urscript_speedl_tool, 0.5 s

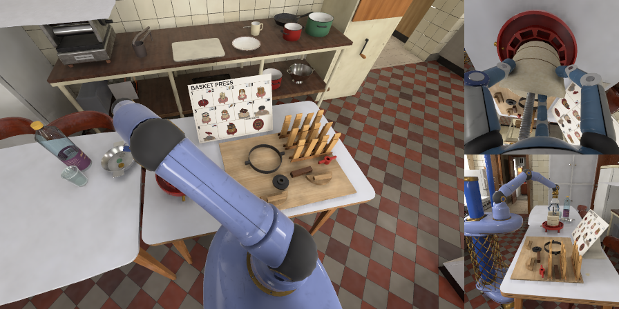R -269 649 464, 21 98 4, 9 -6 99, 64, tips 0 -55 146, 28 18 147, -26 17 146. Base. Head -13 54. Camera 831, 0 81 58, 100 0 0

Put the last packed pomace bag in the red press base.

speedl(in_tool([-0.001, -0.003, 0.025, 0.01, 0.00, 0.01]), a=5)
rq_move(168)
set_thumb([0.000, 0.000, 0.000])
set_index([0.000, 0.000, 0.000])
set_middle([0.000, 0.000, 0.000])
set_base([0.000, 0.000, 0.000])
set_head([0.00, 0.00])
